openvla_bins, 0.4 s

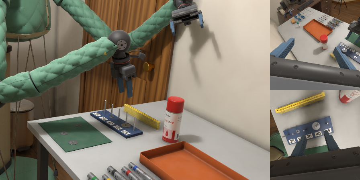R -37 7 1314, 10 89 45, 58 31 -75, 49. L 221 -260 1393, -1 75 -66, -94 22 26, 110. Camera 570, 11 -95 -30

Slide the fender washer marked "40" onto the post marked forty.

done
